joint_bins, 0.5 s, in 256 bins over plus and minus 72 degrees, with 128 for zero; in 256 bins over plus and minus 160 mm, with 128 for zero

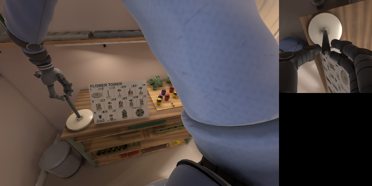R joints 143 -14 -144 93 -18 46 -128, 739 192 255, 1 0 -100, 87 -49 1, 20, tips 0 -22 177, 15 21 179, -15 20 178. Torso joints 600. Base. Head -25 39. Camera 134 -37 647, 70 -33 -63, -42 -91 0

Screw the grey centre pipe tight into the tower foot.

128 128 128 128 128 128 128 18 128 128 127 128 122 127 128 127 128 128 128 128 128 128 128
